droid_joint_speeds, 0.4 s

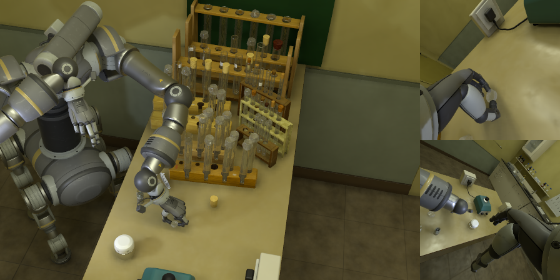R joints 135 31 -63 125 -101 114 -91, 571 -55 347, 0 1 -100, 100 -7 0, 81, tips 13 -11 103, 20 89 104, 5 90 105, -9 34 56, -18 33 51. L joints 121 20 -110 78 55 -79 111, 790 107 20, 0 0 -100, -74 -67 0, 11, tips 14 -22 91, 15 -54 91, 5 -37 58, -8 -35 51, -18 -34 46. Torso joints 121. Camera 1750 -446 1501, -58 41 -70, 55 83 3

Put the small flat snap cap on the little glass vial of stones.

[-0.21, 0.24, 0.02, -0.04, -0.11, -0.46, -0.09, 0.15, 0.001, 0.025, 0.003, 0.000, -0.033, 0.003, 0.000, -0.026, 0.000, 0.000, 0.000, 0.000, 0.000, 0.000, 0.000, 0.08, 0.16, 0.23, 0.07, 0.31, -0.07, 0.00, 0.90, 0.000, 0.000, 0.000, 0.000, 0.000, 0.000, 0.000, 0.000, 0.000, 0.000, 0.000, 0.000, 0.000, 0.000, 0.000, -0.001]
